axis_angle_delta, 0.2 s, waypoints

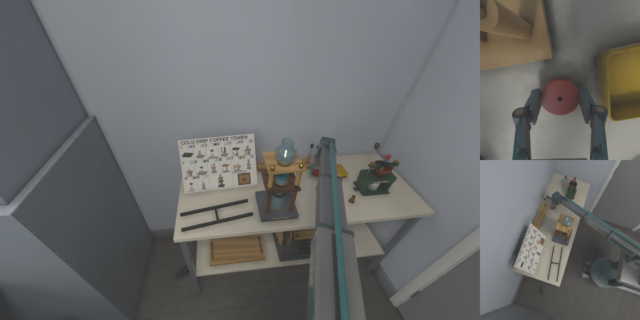R 940 -412 30, 10 -2 -99, -17 -99 0, 54. Camera 40 160 921, 76 -9 -64, -11 -99 0

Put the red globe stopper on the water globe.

position: -0.6 0.7 4.5; rotation: 0.18 0.90 -0.39 0.1; gripper: 4.5
